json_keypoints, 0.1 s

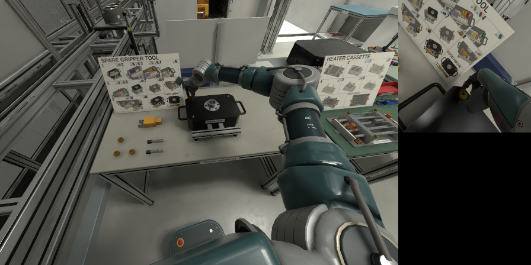R 724 -156 956, 1 1 -100, 98 19 1, 10, tips 11 29 125, 19 63 126, 6 45 69, -10 41 62, -21 40 55. Base. Head -17 52. Camera 127 -26 1422, 59 -18 -79, -29 -96 0
{"arm": {"points": [723.4, -158.1, 1075.6, 709.4, -159.3, 955.5, 738.8, -153.6, 955.8], "thumb": [11.4, 29.1, 124.7], "index": [18.9, 63.5, 125.8], "middle": [6.4, 44.5, 69.2], "ring": [-10.1, 41.4, 62.1], "little": [-21.3, 40.3, 55.3]}, "base": [0.0, 0.0, 0.000], "head": [-0.295, 0.908]}

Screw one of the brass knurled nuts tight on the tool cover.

{"arm": {"points": [723.1, -157.7, 1075.7, 713.9, -158.1, 955.6, 733.5, -154.2, 955.8], "thumb": [18.5, 42.7, 120.6], "index": [16.9, 51.0, 121.8], "middle": [6.3, 44.5, 68.3], "ring": [-10.2, 41.4, 62.4], "little": [-21.7, 40.4, 54.4]}, "base": [0.2, -0.1, 0.000]}
